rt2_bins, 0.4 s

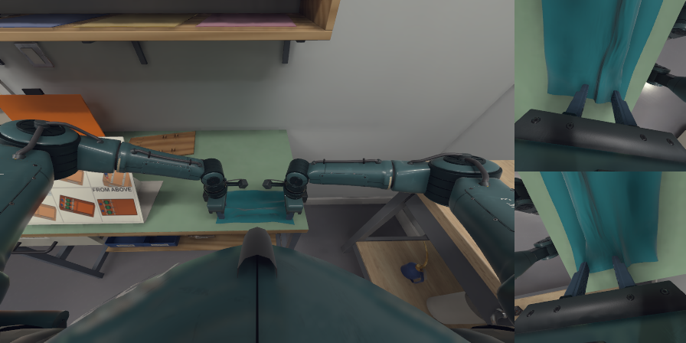R 422 -114 15, 0 0 -100, 100 0 0, 43. L 426 128 15, 1 1 -100, -100 0 -1, 43. Base. Head 0 48. Camera 108 0 577, 67 0 -74, 0 -100 0

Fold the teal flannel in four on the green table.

0 126 128 128 128 128 128 156 125 128 127 128 128 128 156 128 128 128 128 128
